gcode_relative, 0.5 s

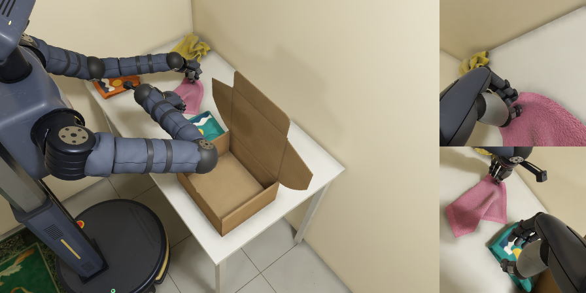R 437 29 923, 0 0 -100, 94 35 0, 32, tips 15 23 125, 21 70 125, 4 70 125, -12 71 122, -28 73 109. L 671 227 808, 3 2 -100, -89 -44 -4, 2, tips 16 -36 124, 21 -54 126, 4 -53 126, -13 -48 122, -28 -50 110. Base. Camera 79 -804 1933, 34 48 -81, 81 -58 0

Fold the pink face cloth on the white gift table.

T1 G91 G1 X0.0 Y0.0 Z0.0 A0.0 B0.0 C0.0 S32.3
T2 G91 G1 X-0.2 Y3.3 Z14.2 A0.1 B-0.1 C-1.9 S0.0
